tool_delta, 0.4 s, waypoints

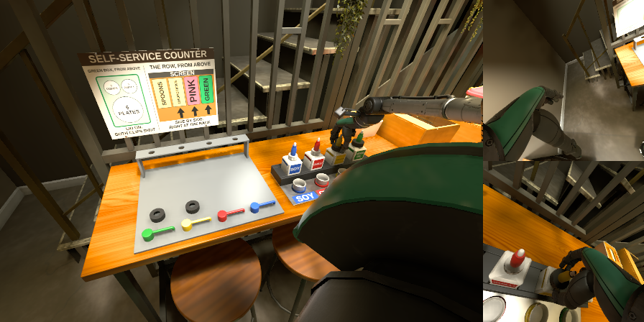R 368 413 664, 1 100 0, -7 0 100, 47, tips 15 16 124, 24 78 125, 6 78 125, -10 40 65, -22 39 59. L -492 -13 -126, 0 100 0, 71 0 -71, 96, tips 15 12 123, 21 -106 124, 4 -106 125, -13 -107 122, -28 -104 102. Base. Head -45 36. Camera 524, 0 59 81, 100 -1 0

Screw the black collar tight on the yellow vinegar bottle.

R500500501500501438490t500505500i500495500m500495500r500500500l501500501 L500500500 B500500500
